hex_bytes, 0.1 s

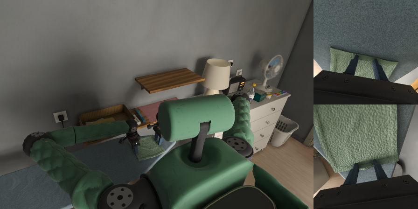R 49 980 1074, -11 99 -6, -49 0 87, 42. L -106 980 989, 11 99 6, -49 0 87, 41. Base. Camera 975, 2 53 85, 100 -4 0

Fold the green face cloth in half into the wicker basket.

800800800800800800B14800800800800800800AE9800800800
